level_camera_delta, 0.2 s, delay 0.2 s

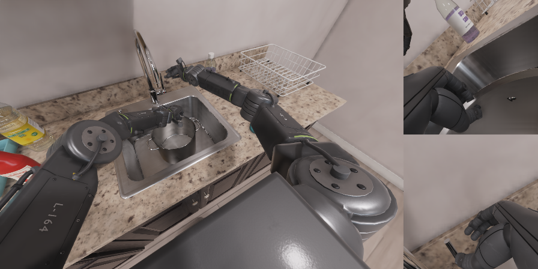R -177 353 664, -92 38 9, 10 0 100, 28, tips 12 19 104, 18 59 105, 4 60 106, -10 60 102, -23 62 92. L -113 519 521, 9 95 29, -29 30 -91, 0, tips 14 -33 103, 17 -42 104, 5 -42 104, -10 -40 101, -23 -40 91. Camera 673, 0 79 61, 100 0 0

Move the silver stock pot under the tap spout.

R501500500500500500501t500500500i500500500m500500500l500500500 L495499502501496500500t505464476i498520488m499511493r501504498l502501499
